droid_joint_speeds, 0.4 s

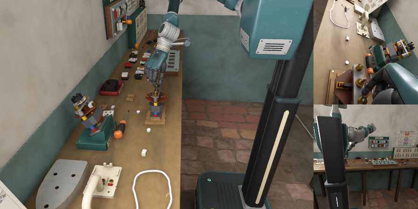R joints 112 32 -136 122 -131 21 -125, 431 11 935, 0 0 -100, 48 88 0, 8, tips 15 30 125, 16 63 125, 6 44 75, -10 40 66, -21 40 60. Torso joints 734. Base. Camera 347 924 1375, 8 -86 -51, -100 -10 0

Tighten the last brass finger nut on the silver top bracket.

[-0.60, -0.01, 0.69, 0.28, -0.51, 1.75, 1.61, 1.00, 0.001, 0.030, -0.007, 0.005, -0.032, -0.011, 0.001, 0.000, -0.013, 0.000, 0.000, -0.012, 0.001, 0.002, -0.011, 0.001, 0.000, 0.000, 0.000]
